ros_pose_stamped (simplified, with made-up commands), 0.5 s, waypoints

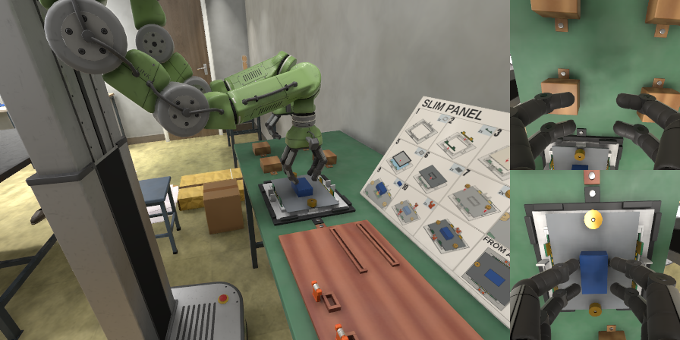R 460 -14 74, -1 1 -100, -99 -10 1, 37, tips 18 -27 146, 18 27 147, -18 28 146, -18 -27 147. L 460 267 98, 0 0 -100, 99 13 0, 45, tips 19 30 130, 18 -30 130, -18 -30 130, -18 30 130. Base. Camera 303 -667 411, 3 91 -42, 99 -7 -8
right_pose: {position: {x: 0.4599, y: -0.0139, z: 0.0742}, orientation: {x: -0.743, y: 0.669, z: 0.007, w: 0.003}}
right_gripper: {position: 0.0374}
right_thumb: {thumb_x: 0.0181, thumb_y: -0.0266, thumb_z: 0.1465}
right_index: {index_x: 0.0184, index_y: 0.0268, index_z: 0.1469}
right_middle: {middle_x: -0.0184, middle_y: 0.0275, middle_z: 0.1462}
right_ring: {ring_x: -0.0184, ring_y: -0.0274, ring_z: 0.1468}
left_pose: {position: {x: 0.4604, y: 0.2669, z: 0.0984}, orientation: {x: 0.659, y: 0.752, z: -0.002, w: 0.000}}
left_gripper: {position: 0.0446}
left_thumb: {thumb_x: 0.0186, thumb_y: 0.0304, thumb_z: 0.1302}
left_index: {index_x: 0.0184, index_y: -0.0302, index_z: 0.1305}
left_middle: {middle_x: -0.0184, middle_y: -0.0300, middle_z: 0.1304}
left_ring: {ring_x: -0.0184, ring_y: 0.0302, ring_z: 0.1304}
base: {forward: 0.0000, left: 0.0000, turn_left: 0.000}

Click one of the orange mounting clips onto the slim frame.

right_pose: {position: {x: 0.4446, y: -0.1451, z: 0.0751}, orientation: {x: -0.745, y: 0.664, z: 0.050, w: 0.039}}
right_gripper: {position: 0.0136}
right_thumb: {thumb_x: 0.0181, thumb_y: -0.0141, thumb_z: 0.1449}
right_index: {index_x: 0.0184, index_y: 0.0107, index_z: 0.1438}
right_middle: {middle_x: -0.0184, middle_y: 0.0135, middle_z: 0.1442}
right_ring: {ring_x: -0.0184, ring_y: -0.0111, ring_z: 0.1438}
left_pose: {position: {x: 0.4602, y: 0.2661, z: 0.0987}, orientation: {x: 0.659, y: 0.752, z: -0.001, w: 0.000}}
left_gripper: {position: 0.0447}
left_thumb: {thumb_x: 0.0186, thumb_y: 0.0311, thumb_z: 0.1302}
left_index: {index_x: 0.0184, index_y: -0.0296, index_z: 0.1303}
left_middle: {middle_x: -0.0184, middle_y: -0.0301, middle_z: 0.1303}
left_ring: {ring_x: -0.0184, ring_y: 0.0298, ring_z: 0.1303}
base: {forward: -0.0001, left: -0.0001, turn_left: 0.000}
